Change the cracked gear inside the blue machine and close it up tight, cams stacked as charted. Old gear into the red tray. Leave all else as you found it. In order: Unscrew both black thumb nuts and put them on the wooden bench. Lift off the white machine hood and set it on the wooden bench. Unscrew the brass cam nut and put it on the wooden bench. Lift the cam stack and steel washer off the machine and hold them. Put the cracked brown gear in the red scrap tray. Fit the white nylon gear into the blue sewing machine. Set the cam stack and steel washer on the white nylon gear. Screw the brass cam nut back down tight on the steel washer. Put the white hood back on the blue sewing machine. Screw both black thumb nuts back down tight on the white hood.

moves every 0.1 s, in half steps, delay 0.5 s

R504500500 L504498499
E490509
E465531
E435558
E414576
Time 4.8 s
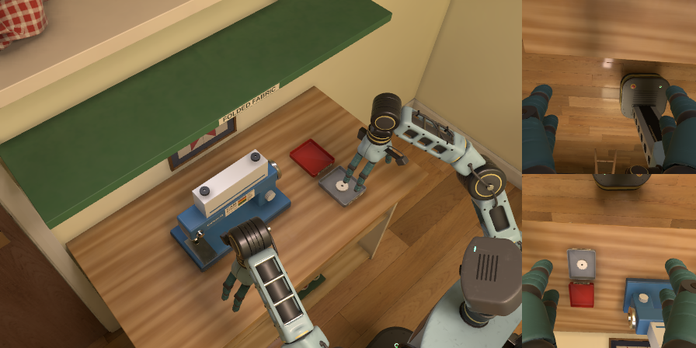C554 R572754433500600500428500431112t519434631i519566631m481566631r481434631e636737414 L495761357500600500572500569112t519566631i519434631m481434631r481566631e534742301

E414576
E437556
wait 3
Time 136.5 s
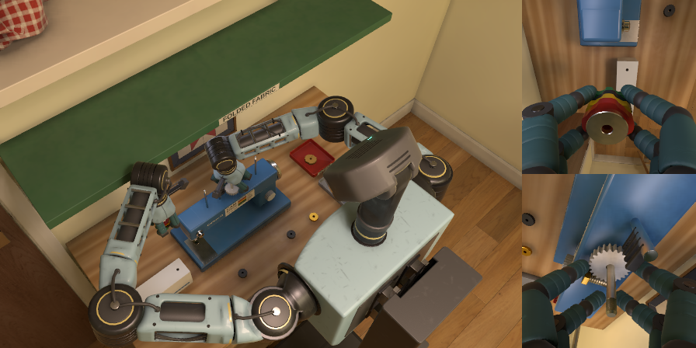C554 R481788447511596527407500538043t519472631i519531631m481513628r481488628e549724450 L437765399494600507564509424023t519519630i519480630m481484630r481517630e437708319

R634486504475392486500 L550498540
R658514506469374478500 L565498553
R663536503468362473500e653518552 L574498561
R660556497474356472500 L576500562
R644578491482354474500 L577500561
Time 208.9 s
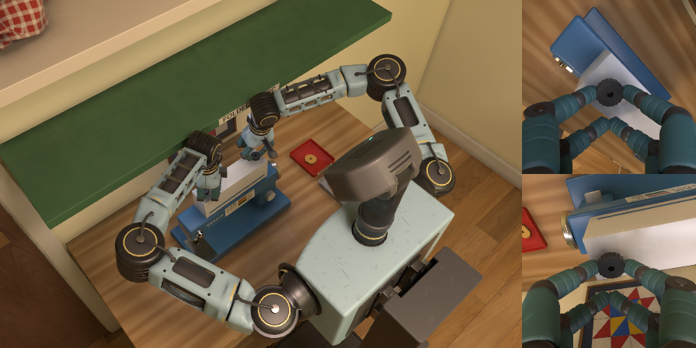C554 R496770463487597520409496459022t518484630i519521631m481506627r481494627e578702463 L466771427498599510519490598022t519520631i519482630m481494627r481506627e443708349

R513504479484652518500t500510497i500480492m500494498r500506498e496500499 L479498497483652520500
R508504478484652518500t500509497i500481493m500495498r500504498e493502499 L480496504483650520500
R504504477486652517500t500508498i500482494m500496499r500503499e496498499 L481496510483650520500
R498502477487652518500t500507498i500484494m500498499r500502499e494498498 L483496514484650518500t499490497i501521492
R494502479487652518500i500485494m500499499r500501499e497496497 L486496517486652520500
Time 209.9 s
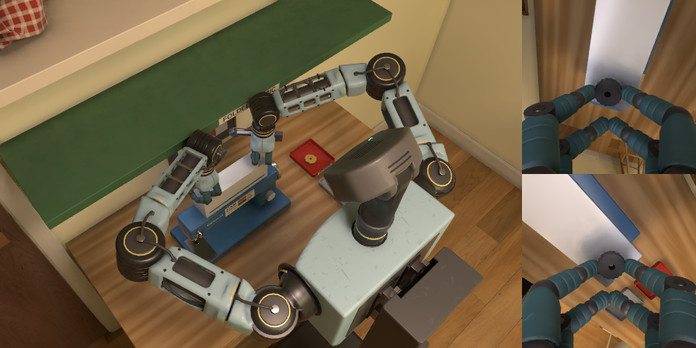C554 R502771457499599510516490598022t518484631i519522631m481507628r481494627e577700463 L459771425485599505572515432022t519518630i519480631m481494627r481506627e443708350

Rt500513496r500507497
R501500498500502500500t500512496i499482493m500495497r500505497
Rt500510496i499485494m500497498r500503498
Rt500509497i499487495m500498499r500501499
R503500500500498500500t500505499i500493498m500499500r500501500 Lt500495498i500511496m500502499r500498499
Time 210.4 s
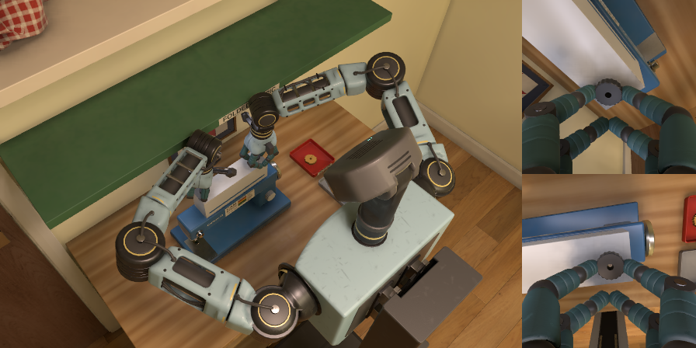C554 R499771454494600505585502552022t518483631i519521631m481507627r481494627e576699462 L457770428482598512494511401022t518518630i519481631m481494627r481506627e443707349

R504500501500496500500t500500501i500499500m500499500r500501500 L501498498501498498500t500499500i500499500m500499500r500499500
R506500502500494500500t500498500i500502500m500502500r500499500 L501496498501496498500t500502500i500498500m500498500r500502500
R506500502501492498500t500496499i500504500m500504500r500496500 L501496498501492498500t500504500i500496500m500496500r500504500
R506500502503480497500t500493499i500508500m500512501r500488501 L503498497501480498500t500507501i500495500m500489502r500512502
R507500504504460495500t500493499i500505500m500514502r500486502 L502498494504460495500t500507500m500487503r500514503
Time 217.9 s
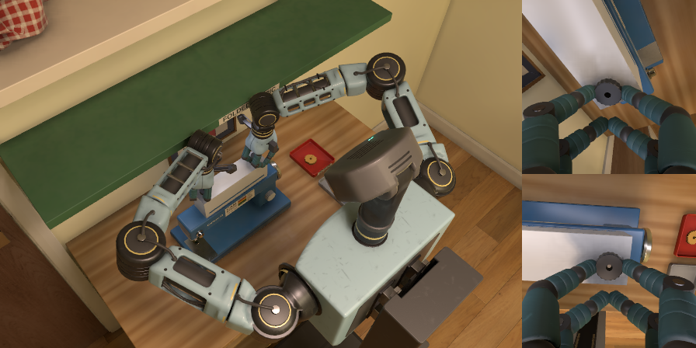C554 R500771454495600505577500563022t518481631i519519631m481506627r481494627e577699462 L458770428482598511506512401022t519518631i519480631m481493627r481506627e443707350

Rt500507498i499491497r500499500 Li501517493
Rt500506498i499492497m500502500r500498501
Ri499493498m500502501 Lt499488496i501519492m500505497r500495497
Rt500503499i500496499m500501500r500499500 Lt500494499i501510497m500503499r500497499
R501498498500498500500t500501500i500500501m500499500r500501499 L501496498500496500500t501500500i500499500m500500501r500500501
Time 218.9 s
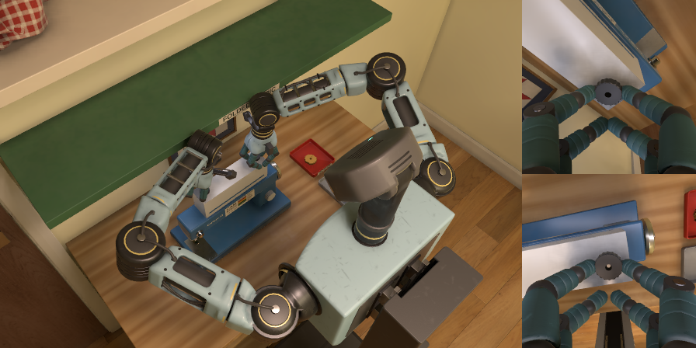C554 R499771454494600505587503550023t518480631i519520631m481509628r481491628e577699462 L457770429482598512489510401022t519519631i519480631m481493627r481506627e443707350

R512496510510398488500m500507502r500492502e497504500 L504500483510398488500m500492502r500509502
R511496515515374486500m500504501e497500500 L508502481513374485500t500499500m500495501r500506501e503498500
R510494519516360485500m500503501e498498499 L514502480514360483500t500499500
R506494518516354482500e497504500 L517502483516354482500m500498500
R502492520516352482500e497504500 L520502486516354482500
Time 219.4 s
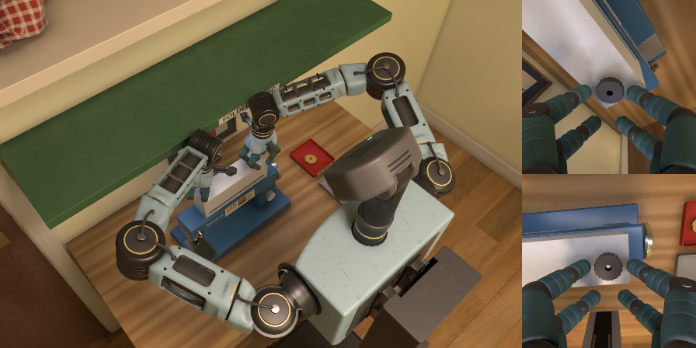C554 R500771455495600505578501562037t518474631i519526631m481519630r481481629e577700463 L457769428481598511504512401036t518527631i519474631m481482629r481518629e443707350

R497494519516352482500e497504500 L522504490516354482500
R493494518516354482500e499506502 L522504493516352482500
R490496515516354482500e499506502 L523506498516352482500
R487496512516354482500e499506502 L521504503516352482500
R482498508514352483500e497504500 L520504507514354483500
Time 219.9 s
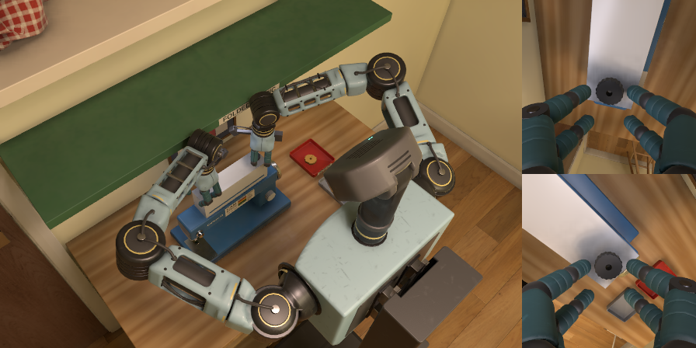C554 R502770458498599512499488599036t518474631i519526631m481525631r481475631e577700463 L459770425485599505581515443036t519526631i519474631m481475631r481525631e443707350

R480498504514352483500e499506502 L519500511514354483500
R480500502516352482500e499508502 L517496514516354482500
R481500497517354483500e499508502 L514494517516352482500
R481500492517354483500e500510503 L507492519516352482500
R483500486514354483500e500510503 L504494520516352482500
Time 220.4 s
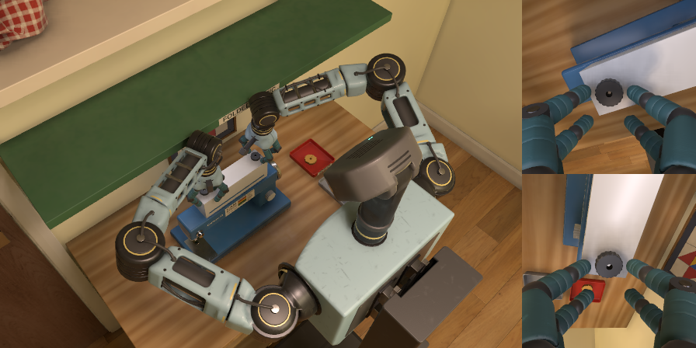C554 R499770462494598519414486549036t518474631i519526631m481525631r481475631e577701463 L464771424493600505591504542035t519526631i519474631m481475631r481525631e443707349

R486498483514352483500e500510503 L499494520516354482500
R490498481514352483500e500510503 L494494519516354482500
R493496478516352485500e499508502 L491494516516354482500
R497498476517352483500e499508502 L488494514516352482500
R501498477517352483500e499508502 L484496510516352482500
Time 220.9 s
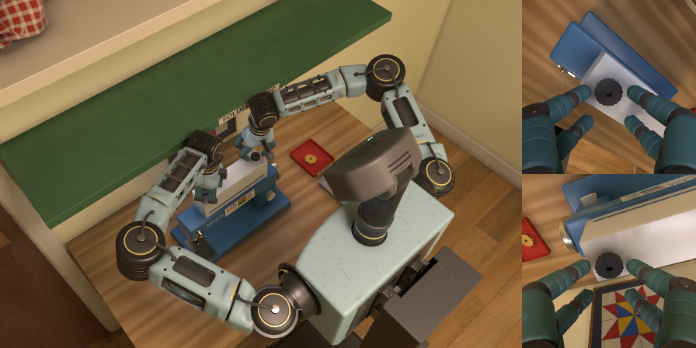C554 R495770462486597519414497449035t518474631i519526631m481525631r481475631e577702463 L466770428498599511510489599035t519526631i519474631m481475631r481525631e443707350

R505500478516354482500e500512503 L481498507516352482500
R510502479516354482500e500512503 L479500503516352482500
R514502480514354483500e500512503 L480500499514352483500
R517502483514352483500e499510502 L481500494514354483500
R522506487514352483500e499510502 L482500490514354483500
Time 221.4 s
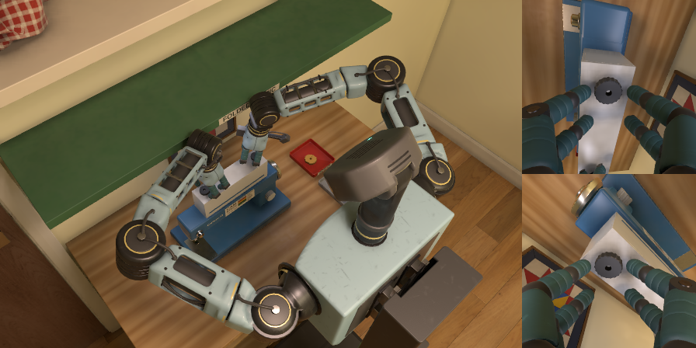C554 R493770458482598512500512401035t518474631i519526631m481525631r481475631e578703464 L465770432495598519420485558035t519526631i519474631m481475631r481525631e443706349

R518506492513378485500 L486500488515378486500
R512504495508422491500 L492500491509420492500
R505502497504462495500
R504500498
hold
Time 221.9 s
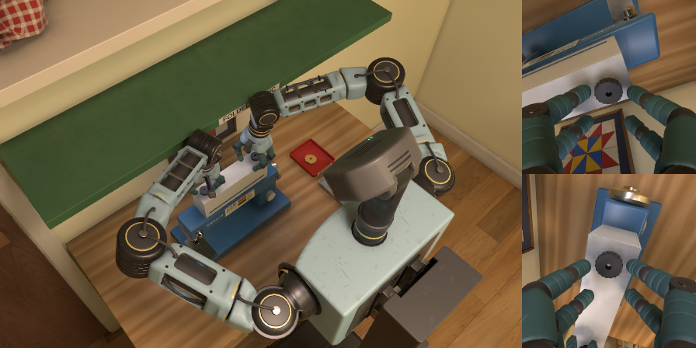C554 R495770454486599504586514451035t518474631i519526631m481525631r481475631e578705464 L460770432487597519409495459035t519526631i519474631m481475631r481525631e444704350

hold
R501498498500502500500t500505500i500496500m500494500r500504500 L503498497500502500500t500495500i500506499m500504500r500496500
R500500497500504500500 L503498497500506500500
R500500497500506500500t500505500i500496500m500494500r500504500 L503500497500508500500t500495500i500505500m500504500r500496500
R500500497500512503500t500505500i500496500m500495500r500504500 L503500500500514500500t500495500i500504500m500504500r500496500
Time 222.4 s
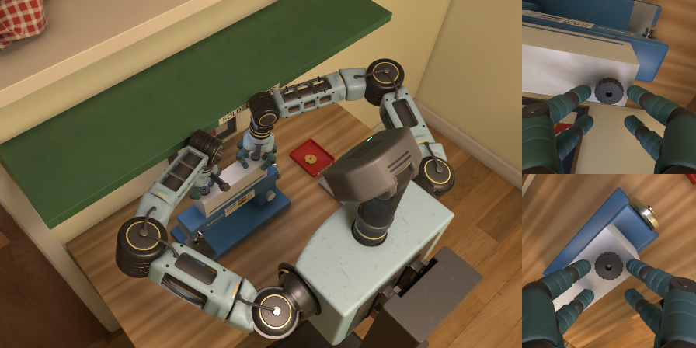C554 R497771453490599503599511494035t518474631i519526631m481525631r481475631e578706464 L458770431483597517436502423035t519526631i519474631m481475631r481525631e444704350

R498498499498530506500i500496501r500504501 L506500502497530503500i500504500m500504500r500496500
R494498500495554506500t500501499i500499500m500498499r500500501 L507498504495554506500t500499500i500501500m500500501r500500501
R490498505491588511500t500506498i500493498m500492497r500506498e496498499 L513500506491588511500t500495498i500508497m500506498r500494498
R486498507488616514500t500511496i500485494m500486494r500513494e497492497 L518500507488616514500t500490496i500516494m500513495r500487495
R485496511486634517500t500514494i500481492m500482492r500518492e497490497 L520500504486634517500t500487495i500520492m500518493r500482493
R488496514484644518500t501514495i500482493m500487494r500513494e497492497 L523500501486642517500m500513495r500487495
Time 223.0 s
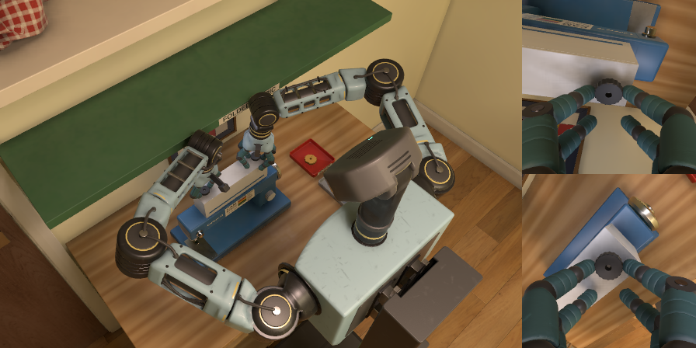C554 R497771453489599504599511491026t518479631i519521631m481519631r481479631e577706464 L458770431484597517433502426025t519520631i519479631m481479631r481521631e444704350

R493496518484646518500t501514495i500481493m500492497r500508497e501492498 L524500497487646518500t500487496i500520493m500508497r500492497
R494496519486648520500e497492497 L523500491487648518500t500487495
R502496520487648518500e497492497 L522502487486648520500
R504496520486648517500e497492497 L517502483486648520500
R510496519484648518500e497492497 L514502480486648520500
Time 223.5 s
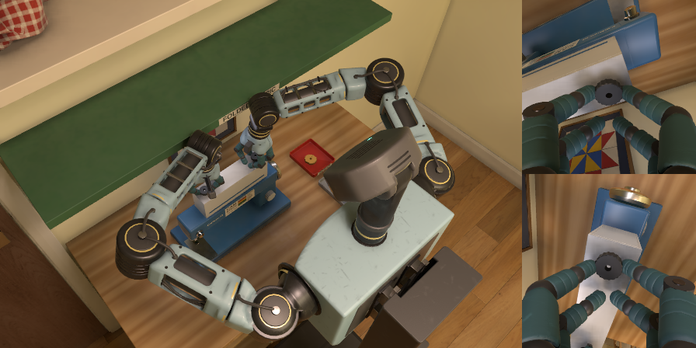C554 R494771454485599506575515436022t518481631i519519630m481506627r481491627e577705464 L461770433488597520403493477022t519519631i519481630m481491627r481509627e444705350

R514496517484648518500e497492497 L510502479486648520500
R518498513484648518500e497492497 L507502477486648520500
R521498510486648517500e497494497 L502502476487648518500
R522500505486648517500e494498498 L497500476487648518500
R523500501484648518500t500512496i500479491e494496498 L493500478486648517500
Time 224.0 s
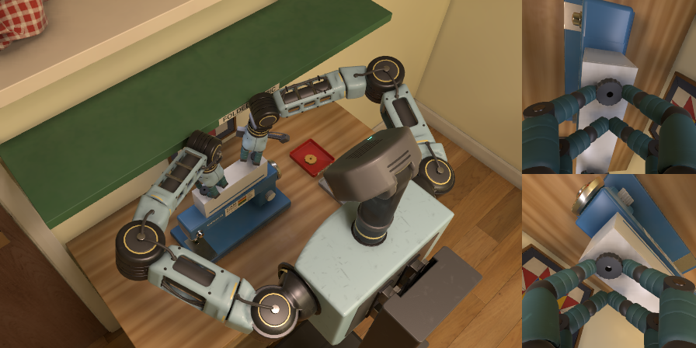C554 R493770459482597513482510402022t519481631i519519631m481504627r481492627e577704464 L465771431497598517432485572022t519519631i519481630m481494627r481506626e443706349

R522500495486648520500e497496497 L488500480484648518500
R522500493486648520500e497496497 L486498483484648518500
R520502488484648518500e494498498 L482498487486648520500
R517502486484648518500e496500499 L479496490486648517500
R514502483484648518500e496500499 L478496495484648518500t499488496i501521491
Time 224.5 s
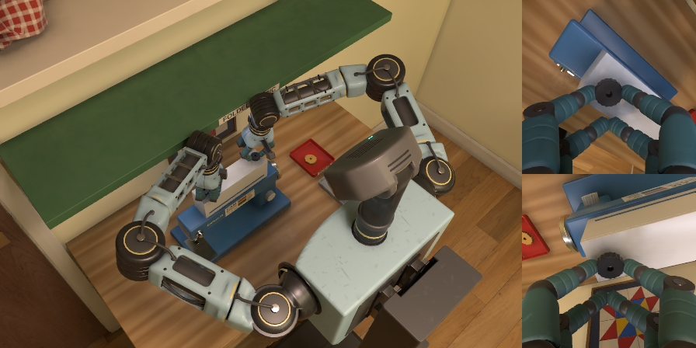C554 R496770462488597520406495466022t519483630i519521631m481504627r481492627e577702463 L466771427498600510529491595022t519519631i519481631m481494627r481506626e443707349

R511502481484648518500e497502500 L477496499484648518500
R507502480486648520500e497502500 L478496505486648520500
R503502479487648518500e500500500 L479496509486648520500
R498502477486648517500e498498499 L483496514486648520500
R494500479486648517500t500511497i501478491e497496497 L486496517484648518500
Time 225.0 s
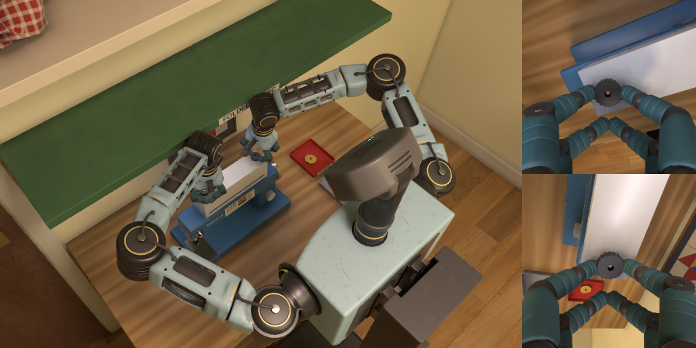C554 R500771461496598518424485564022t519483630i519521631m481504627r481492627e577701463 L463771424492600504597507524021t519517630i519480631m481494627r481506626e443708350

R490500481484648518500e498496499 L490496521484648518500
R489500482486642517500e498496499 L495496522486640517500
R492500488490602512500i501480491m500494497r500506497 L498496514491602513500
R495500493495558506500t500511497i501481493m500495498r500505498 L501498508
Ri501483493m500497498r500504498 L502498504500522503500
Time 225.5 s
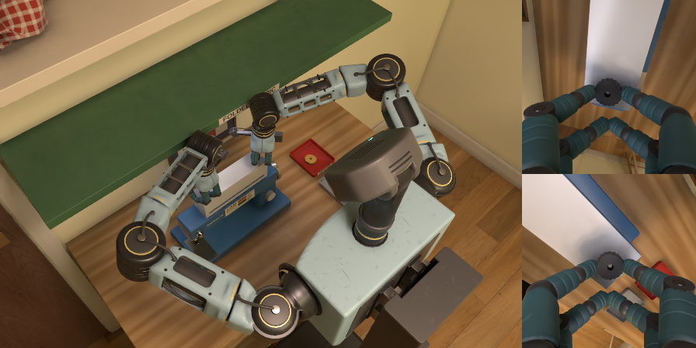C554 R502771457498599510518490598022t519483630i519520631m481504627r481492627e577701463 L459771425484599506568515428021t518518630i519480631m481494627r481506626e443707350

Rt500510497i501484494m500497499r500503499 L502498501
Rt500509497i501486495m500499499r500502499
Ri501487495m500499500r500501500
Rt500504499i500493498 Lt500494498i500511496m500503499r500497499
R503498500500496500500t500501500i500499500m500499500r500501500 L500496500t500499500i500499500m500499500r500499500
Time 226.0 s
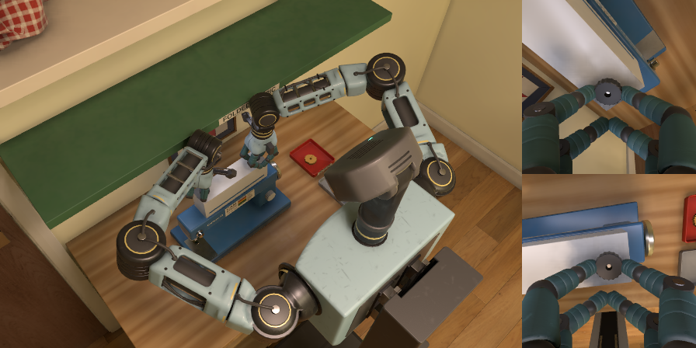C554 R499771454494600505585502552022t518481631i519519631m481504627r481492627e577700463 L457770428482598512490510401021t518518630i519480631m481494627r481506626e443707350

R503498500502494501500t500498500i500502500m500502500r500498500 L501494498501494498500t500502500i500498500m500498500r500502500
R503500500502492501500t500496500i500504500m500504500r500496500 L501494498501490498500t500504500i500496500m500496500r500504500
R504500501503480497500t500493500i500507500m500513502r500490501 L503496497504478498500t500507500i500494500m500489502r500511502
R507500501504460495500m500515503r500488502 L504498493505460497500t500507500i500496500m500487503r500514503
R510498506508430491500t500498500i500502500m500514503r500489503 L505498488509430492500t500503500m500487503r500513503
R512496510510398488500m500509502r500492502e497504500 L504498483510398488500m500491502r500509502
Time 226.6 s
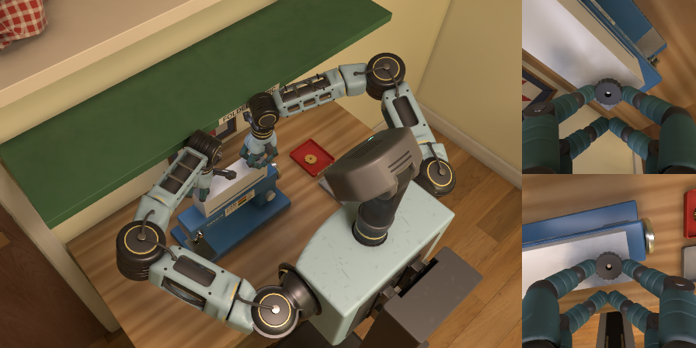C554 R499771454494600505587503550023t518480631i519520631m481506627r481491628e577700463 L457770429482598512487510401023t518519630i519479631m481493627r481507627e443707350

R511494515513372485500m500506501r500495501e498498499 L508500481513372485500t500499501i500501500r500506502
R510492516514360483500 L513502479514360483500m500497501
R506492518516354482500 L516504482516354482500m500498501
R502494520516354482500r500499500 L519504484516352482500e500500500
R497494519516352482500 L522504490516352482500
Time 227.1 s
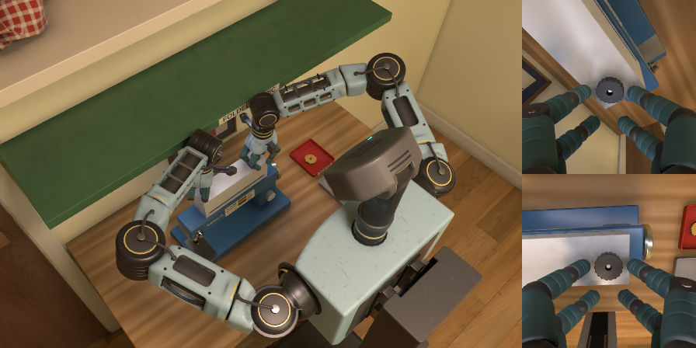C554 R500771455495600506575500566037t518473632i519526631m481519630r481480630e577700463 L457770428482598511507513401036t518526630i519474631m481481629r481519629e443707349

R494494519516352482500e497502500 L524504494516352482500
R490494515516352482500e498498499 L523506498514352480500
R485496514516352482500e498498499 L523506501514352480500
R482498508516352482500 L520504507514352480500
R480498504517352483500 L519498511514352483500
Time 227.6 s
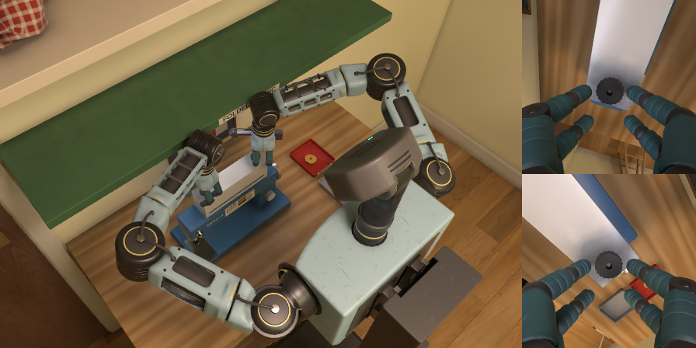C554 R502770458498599513489487599036t518474631i519526631m481525631r481475631e577701463 L460770424486599505586515450035t518526631i519475631m481475631r481525631e443707349

R480500499516352482500 L517496514514352483500
R480500496514354483500e499508502 L514494517514354483500
R481502492514354483500e499506502 L508494518516354482500e502494501
R483500489516352485500e499506502 L504492520516352482500
R486498483517352483500e500510503 L499492520516352482500
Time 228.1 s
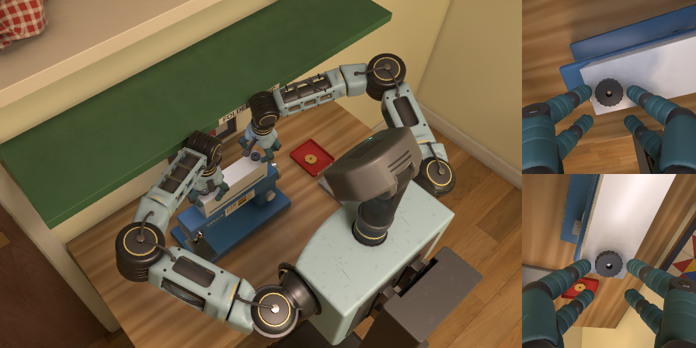C554 R499770462493598519409486539036t518474631i519526631m481525631r481475631e577701463 L464771424494600505587502550035t518525631i519475631m481475631r481525631e443708349

R490496481517352483500e499508502 L494494519516352482500
R493498478516352482500e499508502 L491494516516352482500
R497498476516352482500e499508502 L488496514516352482500
R501498477516352482500e499510502 L484496510516352482500
R507500477514352483500e500512503 L481498507516352482500
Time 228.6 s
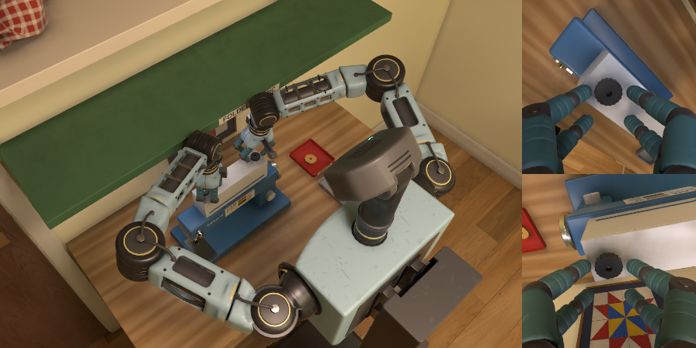C554 R494770461485597518420499440036t518474631i519526631m481525631r481475631e577703463 L466771428498599512501488599035t518525631i519475631m481475631r481525631e443707349

R510502479514352483500e500512503 L480500502516352482500
R514502480514352483500e499508502 L480500499516354482500
R519504484516352482500 L481502494516354482500
R522506487516352482500 L482502490514352483500
R518506492513378485500 L486502488512376486500
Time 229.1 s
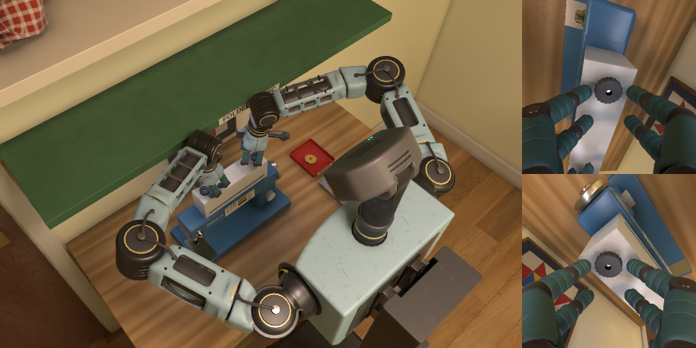C554 R493770457482598511511513402036t518474631i519526631m481525631r481475631e577704464 L464770432494598519414485549035t518525631i519475631m481475631r481525631e443706349

R512504495508422491500 L492500491508420491500
hold
R504500498
hold
hold
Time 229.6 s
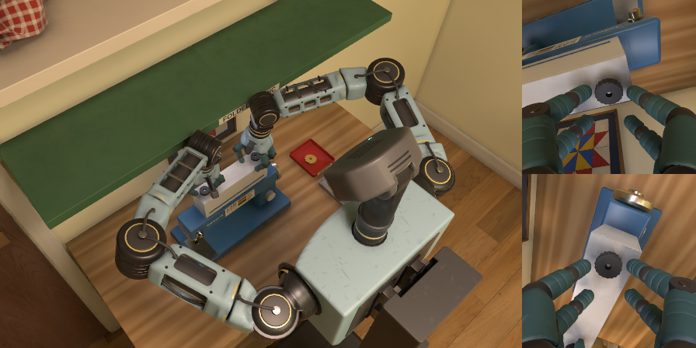C554 R495770454487599504591514462036t518474631i519526631m481525631r481475631e578706464 L460770432486597519413497450035t518525631i519475631m481475631r481525631e444705349

R501500498t500506499i500495500m500495500r500504500 L501498498500502500500t500494500i500506500m500505500r500495500
R501502498499502502500 L503498500500506500500
R501502498499506502500t500506500i500495500 L503498500499508502500t500494500i500506500m500505500r500494500
R500500500499512502500t500504500i500495500m500495500r500504500 L503498500499514502500t500500499i500505500m500505500r500495500
R497500500497530503500t500499500e498496499 L506500502497530503500t500495498i500506498m500504498r500496498
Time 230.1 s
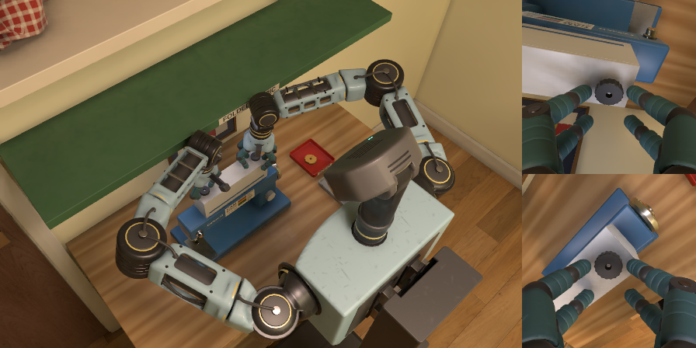C554 R497771453490599504599510495036t518474631i519526631m481525631r481475631e578707465 L458770431484597517436503423035t518525631i519475631m481475631r481525631e444704350

R494500500495554506500i500501500r500504501 L507500504495554506500t500493497i500510496m500508497r500492497
R489498504491588511500t500506498i500494498m500495498r500505499 L512500505491586511500t500492498i500511496m500508497r500492497
R485498505488616514500t500512497i500487496m500488496r500511496e498492499 L516500506488616514500t500491498i500512496m500508498r500492498e502504504
R484496510487636518500t500516495i500481493m500483493r500516493e497490497 L520500504487636515500r500495498e500502503
R487496512486644520500e497490497 L524500500486644517500t500493498i500510497m500501500r500499500
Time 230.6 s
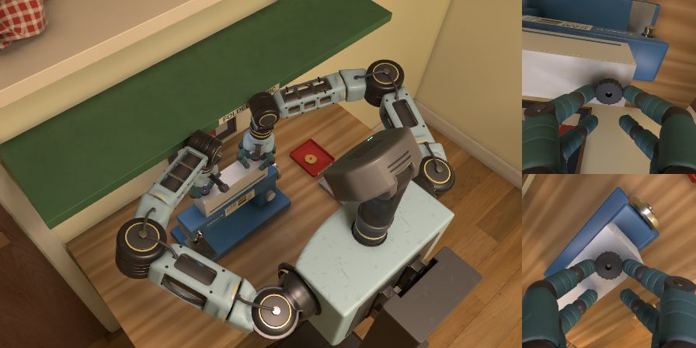C554 R497771453489599503599511491025t518480631i519521631m481519631r481480630e578707465 L459770431484597517432502427025t518521631i519480632m481481631r481519631e444704350

R490496515486648520500i500481493e497492497 L522502495487646518500
R493498518484648518500t500514495e497492497 L522502490486648520500t500491497i500512496m500501499r500499499
R497498519484648518500e497492497 L519504487486648520500t500490497i500513496m500503499r500497499
R502498520484648518500e497492497 L516504485486648520500t500488496i500515495m500505498r500495498
R507498519486648520500e500490497 L511504481487648518500t500487495i500516494m500506497r500494497
